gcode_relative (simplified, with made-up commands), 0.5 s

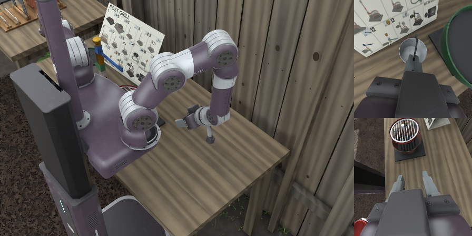R 302 -138 279, 0 73 -68, 100 -1 -1, 50. L 313 601 144, 52 -42 -74, -62 -78 0, 3. Base. Camera -441 -925 1427, 46 51 -73, 74 -67 0

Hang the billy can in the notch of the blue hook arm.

T1 G91 G1 X0.5 Y-0.1 Z-0.2
T2 G91 G1 X64.8 Y29.4 Z89.8 A-0.1 B0.1 C3.7 S0.4
